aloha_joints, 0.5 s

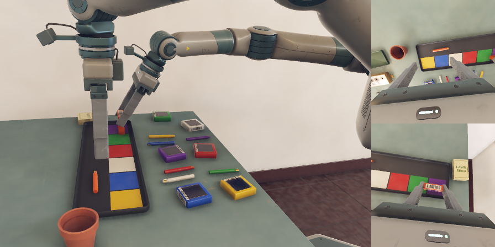R joints 94 -17 -96 37 -92 60 -162, 801 250 50, 40 30 -87, 62 -79 1, 59. L joints -44 136 23 72 130 -74 42, 649 534 136, 0 1 -100, 62 -78 -1, 110. Torso joints 544. Camera 286 978 412, 35 -85 -39, -91 -40 6
[-0.765, 2.380, 0.401, 1.265, 2.275, -1.300, 0.741, 0.86, 1.636, -0.296, -1.675, 0.650, -1.602, 1.043, -2.819, 0.46, 0.544]

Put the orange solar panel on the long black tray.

[-0.766, 2.380, 0.401, 1.265, 2.275, -1.300, 0.741, 0.86, 1.637, -0.295, -1.675, 0.653, -1.602, 1.044, -2.816, 0.70, 0.544]
